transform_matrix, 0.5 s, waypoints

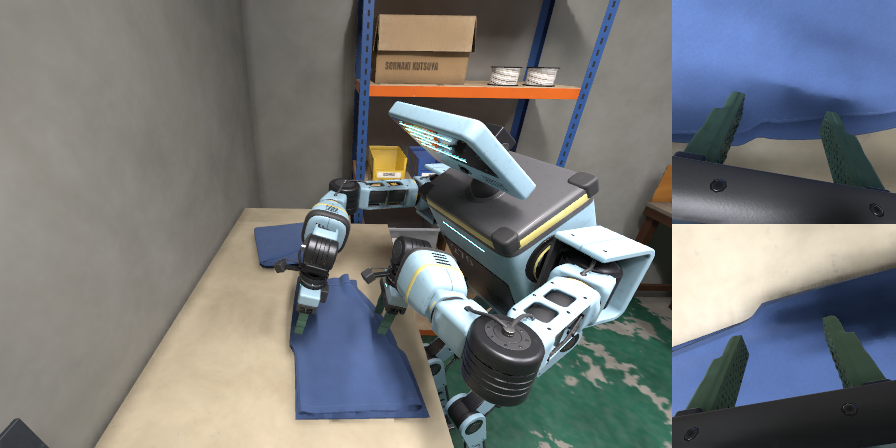R 609 -24 82, 24 -8 -97, -31 -95 0, 62. L 413 39 83, 25 -8 -96, -30 -95 0, 63. Base. Camera 728 608 676, -28 -85 -45, -95 31 1
right matrix: 0.921 -0.305 0.241 0.609 -0.294 -0.952 -0.081 -0.024 0.254 0.004 -0.967 0.082; gripper: 0.062
left matrix: 0.919 -0.305 0.250 0.413 -0.293 -0.952 -0.083 0.039 0.264 0.003 -0.965 0.083; gripper: 0.063
base: 0.000 0.000 0.000

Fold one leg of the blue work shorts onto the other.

right matrix: 0.922 -0.304 0.238 0.606 -0.292 -0.953 -0.085 -0.024 0.252 0.009 -0.968 0.046
left matrix: 0.920 -0.305 0.245 0.411 -0.294 -0.952 -0.084 0.038 0.259 0.005 -0.966 0.047
